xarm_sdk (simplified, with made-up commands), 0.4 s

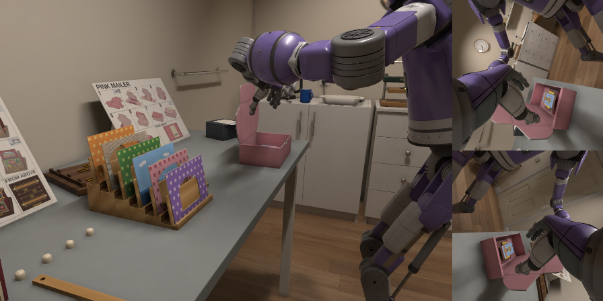R 453 -132 1005, 28 47 -84, -64 74 19, 70, tips 15 4 125, 21 89 125, 4 90 125, -12 90 121. L 438 172 1006, 33 -44 -84, 57 80 -20, 70, tips 15 -4 125, 21 -89 126, 4 -89 125, -12 -89 122. Base. Camera 169 1139 1146, 36 -89 -27, -93 -38 0
right.set_servo_cartesian([452.9, -132.2, 1005.4, 166.9, 30.6, -145.8])
right.set_gripper_position(620)
right.move_thumb(15.3, 4.4, 124.8)
right.move_index(20.7, 89.3, 125.3)
right.move_middle(4.3, 89.5, 125.2)
right.move_ring(-12.4, 90.0, 121.4)
left.set_servo_cartesian([438.3, 171.6, 1005.9, -166.8, 30.8, 151.3])
left.set_gripper_position(616)
left.move_thumb(14.8, -4.3, 124.8)
left.move_index(21.2, -88.8, 125.6)
left.move_middle(4.2, -88.8, 125.3)
left.move_ring(-12.4, -89.4, 121.7)
base.move(0.0, 0.0, 0.0)

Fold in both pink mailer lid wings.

right.set_servo_cartesian([528.9, -113.6, 977.9, 167.1, 30.8, -145.8])
right.set_gripper_position(622)
right.move_thumb(15.4, 4.1, 124.8)
right.move_index(20.7, 89.4, 125.3)
right.move_middle(4.3, 89.3, 125.1)
right.move_ring(-12.4, 89.8, 121.4)
left.set_servo_cartesian([515.6, 163.2, 977.0, -167.1, 31.0, 151.2])
left.set_gripper_position(620)
left.move_thumb(14.8, -4.0, 124.8)
left.move_index(21.1, -88.2, 125.5)
left.move_middle(4.2, -89.2, 125.3)
left.move_ring(-12.3, -89.1, 121.7)
base.move(0.1, 0.1, 0.0)
